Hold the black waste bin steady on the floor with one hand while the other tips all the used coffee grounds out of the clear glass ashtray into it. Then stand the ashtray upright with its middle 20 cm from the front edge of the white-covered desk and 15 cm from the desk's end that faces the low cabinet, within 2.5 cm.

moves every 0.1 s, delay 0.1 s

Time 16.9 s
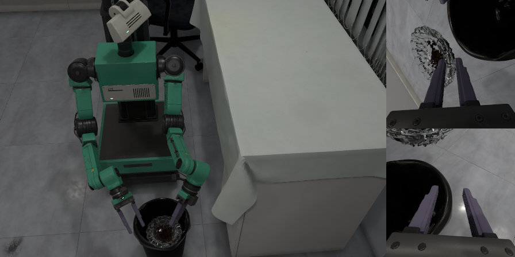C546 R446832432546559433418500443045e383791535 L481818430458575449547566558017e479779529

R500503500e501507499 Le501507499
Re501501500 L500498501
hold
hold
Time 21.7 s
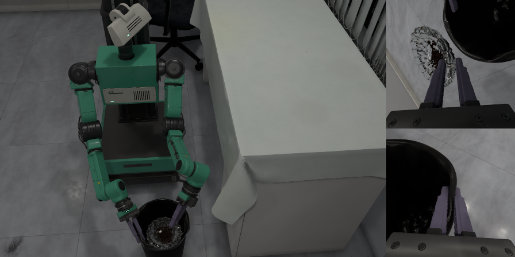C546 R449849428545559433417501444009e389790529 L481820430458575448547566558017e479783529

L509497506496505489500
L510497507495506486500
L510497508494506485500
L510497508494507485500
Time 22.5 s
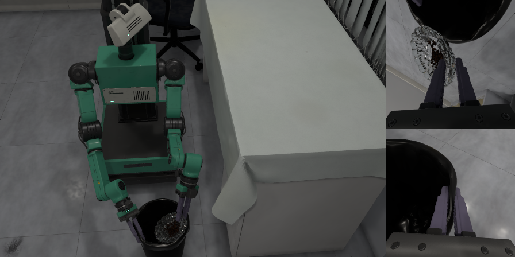C546 R449849428546559433417501444009e389790529 L489819435483581443580545540017e479791537

L504495507495507484500
L503495508495506484500
L502494508495506484500
L500494508496506484500
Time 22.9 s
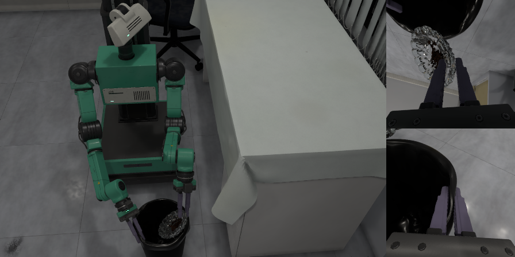C546 R449849428546559433417501444009e389790529 L492817439498579439593524528017e480795543

L499495508496506483500
L498494507495506483500
L497494508495506484500
L496495508496506484500
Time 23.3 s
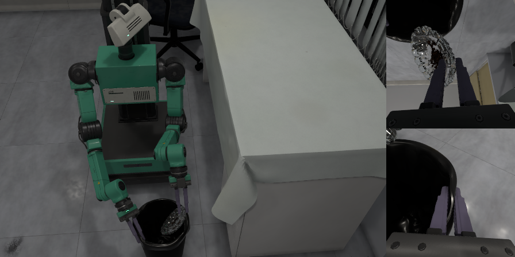C546 R449849428546559433417501444009e389790529 L491816442513573433598500519017e481798550

L494495507496506483500
L493494507495505483500
L492494507495505484500
L489494507495505484500
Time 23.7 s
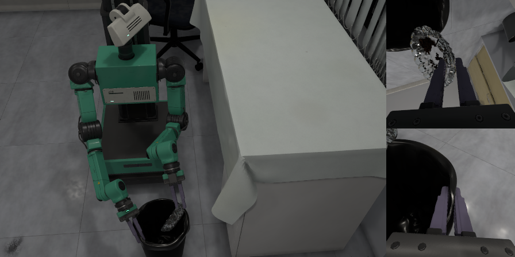C546 R449849428546559433417501444009e389790529 L489814445525564427596475511017e483801557

L488493506495505483500
L487493505495505483500
L486494506495505483500
L486495506494504483500
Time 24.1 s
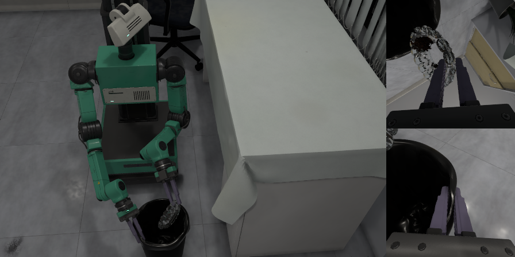C546 R449849428546559433417501444009e389790529 L484812448535550421587451507017e484802562

L487496506493504484500e508500506
L487497508494504484500e509500505
L487498508494504483500e508500504
L487498508493503483500
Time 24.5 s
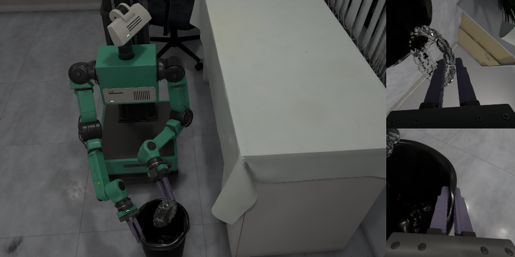C546 R449849428546559433417501444009e389790529 L478811451541533415572431508017e487802565

L487500509492503483500
L487501510492503484500
L488502510492503484500
L489503510491502484500
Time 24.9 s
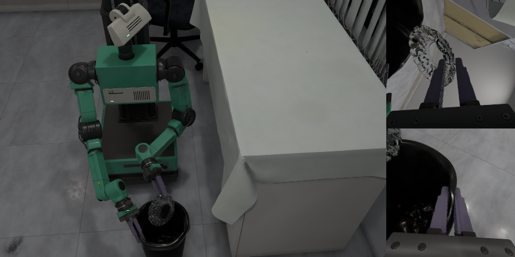C546 R449849428546559433417501444009e389790529 L472811455543512410553416514017e490802566

L490504509490502485500
L490504509491502486500
L493504508493502488500
L495503506494501491500
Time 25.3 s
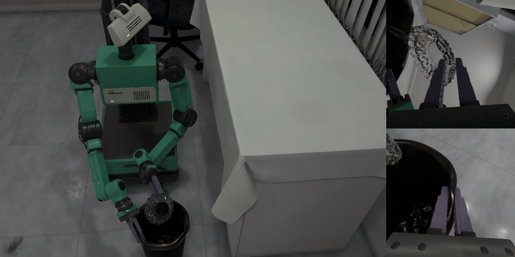C546 R449849428545559433417501444009e389790529 L468814459540489409533409525017e491802565

L497501504496500495500
L499499502498500498500
hold
hold
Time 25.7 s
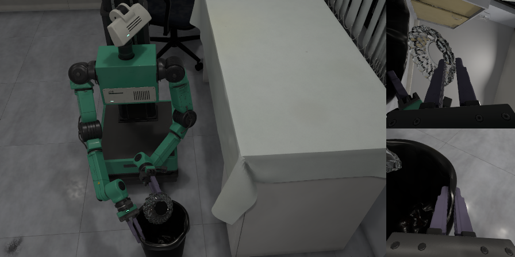C546 R449849428546559433417501444009e389790529 L466815461538481409525408530017e491802563

hold
L500497500499500499500
hold
L500498500
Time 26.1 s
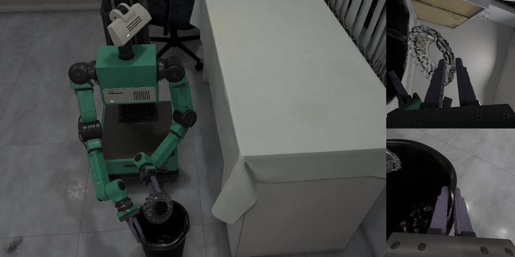C546 R449849428546559433417501444009e389790529 L466815461538481409524408530017e491801563

hold
hold
hold
hold
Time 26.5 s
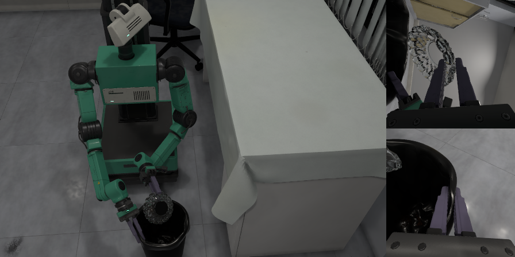C546 R449849428546559433417501444009e389790529 L466815461538481409524408530017e491801563

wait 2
L497495503499499495500
L494491506500498489500
L491489508499496486500
L489489510498495484500
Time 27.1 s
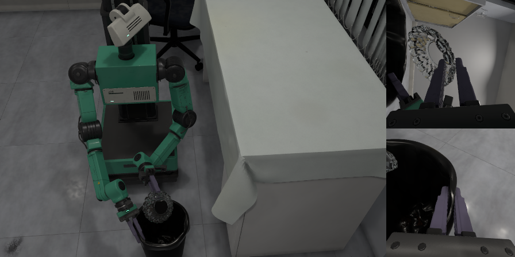C546 R449849428546559433417501444009e389790529 L465814462538478410516406529017e491802563

L489489510497495483500
L490490510496495484500
L491491509495495486500
L492492508495495489500
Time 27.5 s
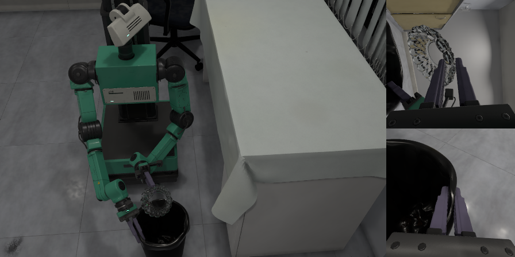C546 R449849428546559433417501444009e389790529 L460810467538466414490406533017e487802562

L495495504496497494500
L498497501
hold
hold
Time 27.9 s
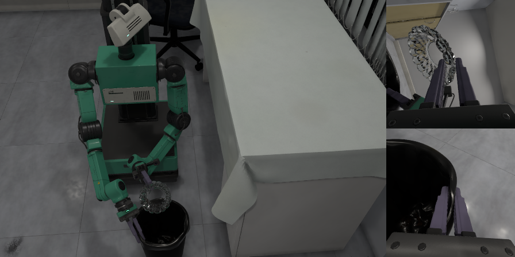C546 R449849428546559433417501444009e389790529 L458808469538458418480409537017e484802560

hold
hold
L501498500
L502498500
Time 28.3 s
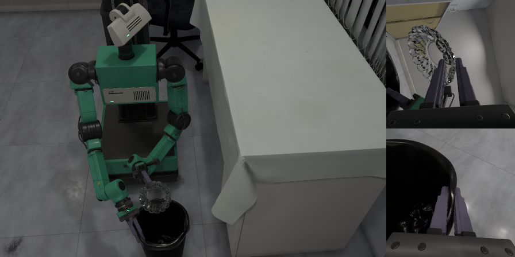C546 R449849428546559433417501444009e389790529 L458808469538458418480409537017e484802561

hold
hold
hold
hold
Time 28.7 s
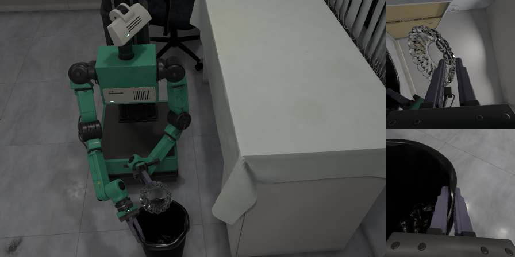C546 R449849428546559433417501444009e389790529 L459808468538458418480409537017e484802561

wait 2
L500497500501500494500
L500496498502499488500
L500496497502499486500
L500496497502499485500
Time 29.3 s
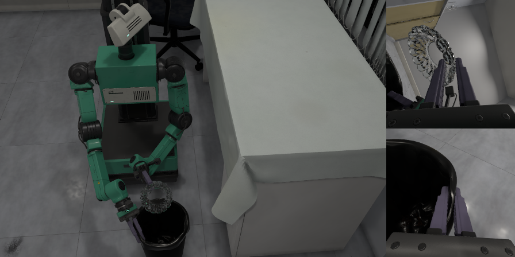C546 R449849428546559433417501444009e389790529 L459808468535457417472410534017e486802561

L500495497502498484500
L500495497503498483500
L500496497503499484500
L501497497503499484500
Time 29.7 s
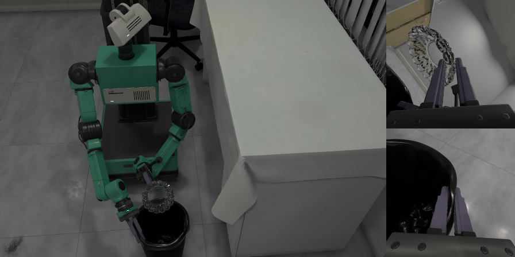C546 R449849428546559433417501444009e389790529 L459807466526454415450418529017e490801560

L501497497502498485500
L501497497502499487500
L500497498501499492500
hold
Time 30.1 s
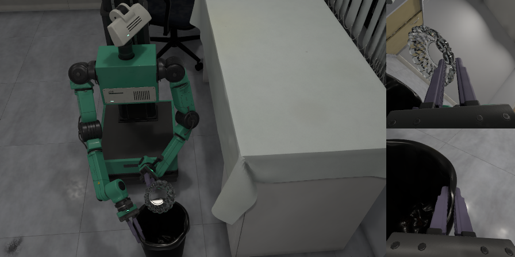C546 R449849428546559433417501444009e389790529 L459806465518453413433430524017e495800560

L500498501499500499500
hold
hold
hold
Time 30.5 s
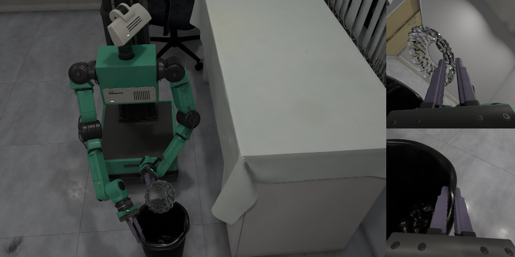C546 R449849428546559433417501444009e389790529 L459806465517453413431431524017e495800560

hold
hold
hold
hold
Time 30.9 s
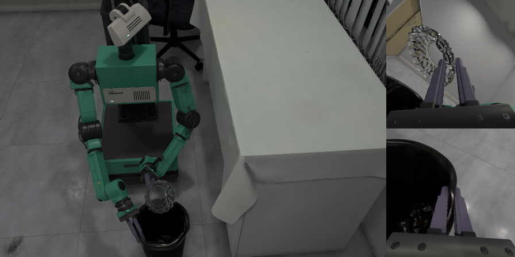C546 R449849428546559433417501444009e389790529 L459806465517453413431431524017e495800560

hold
hold
hold
L505499502499499504500
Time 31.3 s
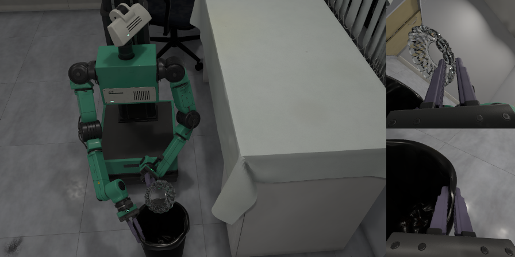C546 R449849428546559433417501444009e389790529 L459806465517453413431431524017e495800560

L510500504498499510500
L512501506497498514500
L514501506497497516500
L516501506497498517500
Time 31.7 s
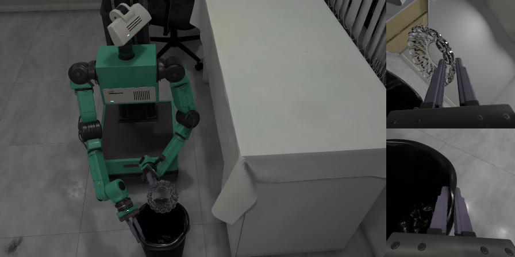C546 R449849428546559433417501444009e389790529 L463807466525455414441423523017e494800561

L516501507497498517500
L515501506497497517500
L516501506497497517500
L516500506497497517500
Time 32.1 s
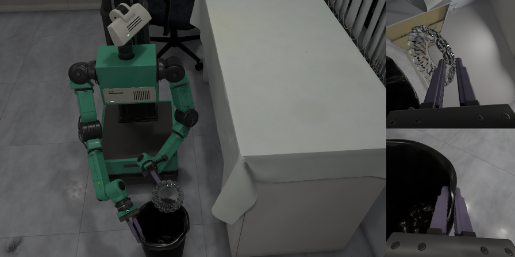C546 R449849428546559433417501444009e389790529 L470809469540462416463410523017e493801564

L515501505497497517500
L514501505496497517500
L515501505496497517500
L515500504497497517500
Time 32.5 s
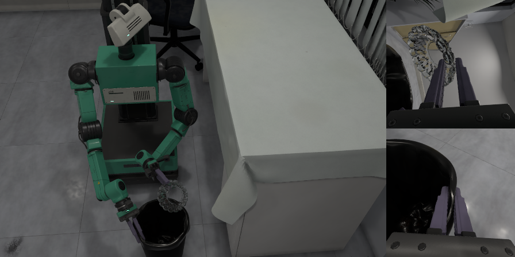C546 R449849428546559433417501444009e389790529 L477810471553473419489404525017e492802568

L514500504497497516500
L514501504496497516500
L513501504496497517500
L513500504496497517500
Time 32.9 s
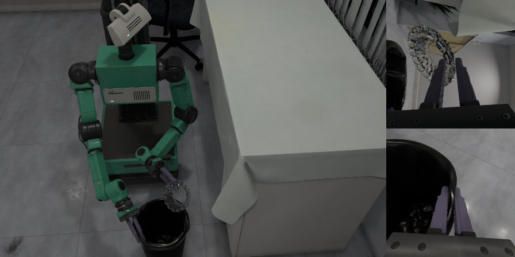C546 R449849428546559433417501444009e389790529 L483811472562486423513405528017e492802571

L513500504496496517500
L513501503496496517500
L512501502496496517500
L512501503496496516500
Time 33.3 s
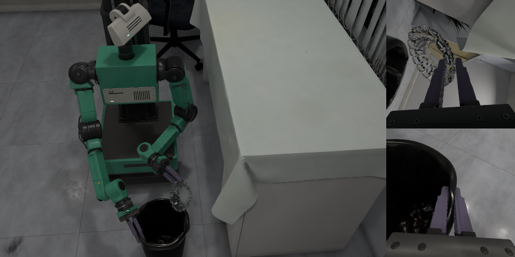C546 R449849428546558433417501444009e389790529 L489813473568502426538413533017e492802574

L512500503496496516500
L511500502496497517500
L510500501496496517500
L510500502496495516500
